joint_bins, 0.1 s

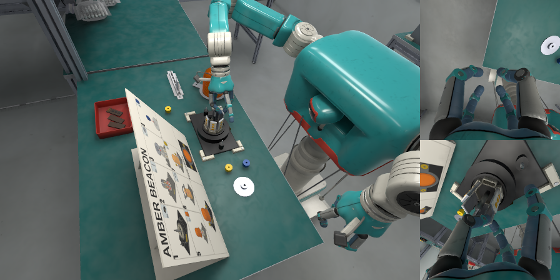R joints 94 74 -74 118 -70 66 68, 435 -171 851, 4 39 -92, -100 9 -1, 0, tips 0 -7 122, 76 0 121, 0 6 122, -76 0 122. L joints 94 80 -56 117 -68 103 27, 400 289 931, -1 1 -100, 81 -58 -1, 36, tips 0 25 123, 25 0 123, 0 -25 123, -25 0 123. Torso joints 255. Camera 733 271 1398, -30 -51 -81, -90 42 7

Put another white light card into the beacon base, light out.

127 128 127 129 126 127 129 0 128 128 128 128 128 128 128 128 128 128 128 128 128 128 128 128 128 128 128 73 128 128 128 128 128 128 128 128 128 128 128 128 128
